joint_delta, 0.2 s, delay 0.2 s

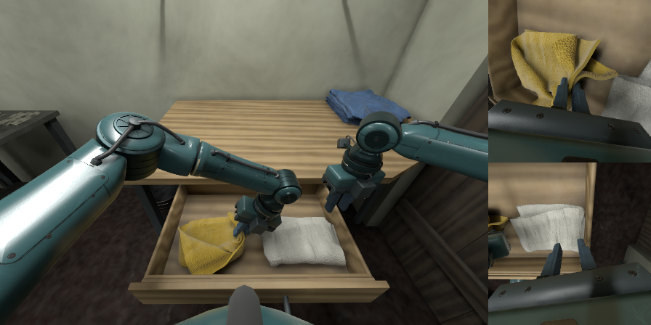R joints 87 58 -86 115 91 -90 46, 412 -231 813, 0 5 -100, 19 -98 -5, 29. L joints 93 -7 -118 80 97 -92 85, 400 13 708, -1 49 -87, 0 -87 -49, 9. Torso joints 241. Base. Head 0 38. Camera 116 0 1181, 79 0 -62, 0 -100 0

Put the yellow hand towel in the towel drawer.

R499500500500499501500500 L494480480474507499493510 T501
